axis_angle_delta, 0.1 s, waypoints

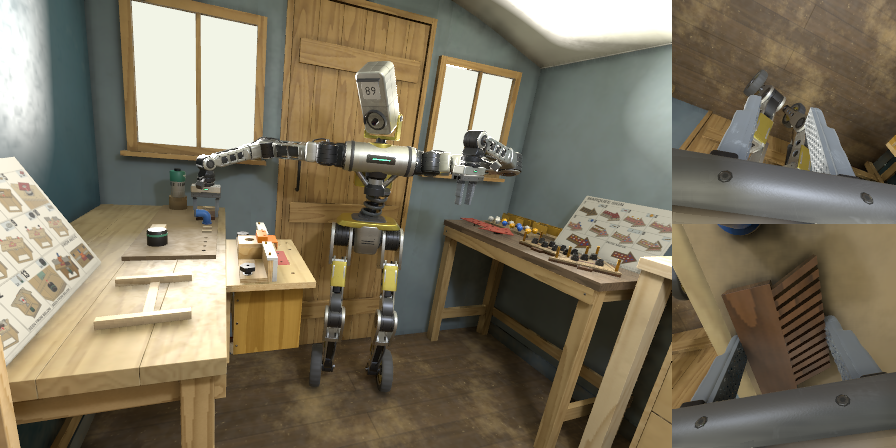R 129 -696 907, 0 0 -100, 31 -95 0, 69. L 337 270 1092, 1 0 -100, 51 -86 1, 42. Base. Camera 1449 -204 1251, -97 3 -25, 1 100 10

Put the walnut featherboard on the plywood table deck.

right position: -0.1 0.0 0.5; rotation: -0.04 0.45 -0.89 0.6; gripper: 5.9
left position: 0.0 0.1 0.0; rotation: 0.06 0.99 0.13 0.6
base: 0.0 0.0 0.0
